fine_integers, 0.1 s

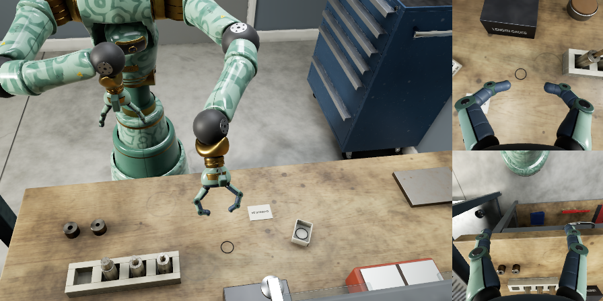R 358 6 1001, 0 0 -100, 0 100 0, 83, tips 0 -50 96, 0 49 97. L 628 199 990, 64 3 -77, 5 -100 0, 35, tips 0 23 85, 0 -23 85. Camera 987 134 1585, -66 13 -74, 15 99 4
35769,572,100146,4,-31404,33,8320,0,-4951,9645,0,4899,9687,62805,19885,99035,-29374,-809,-10688,3489,0,2298,8474,0,-2281,8502

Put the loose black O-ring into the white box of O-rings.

35812,597,98267,-3,-31407,38,8320,0,-4950,9645,0,4898,9687,62783,19866,97120,-29372,-805,-10694,3452,0,2319,8417,0,-2233,8486
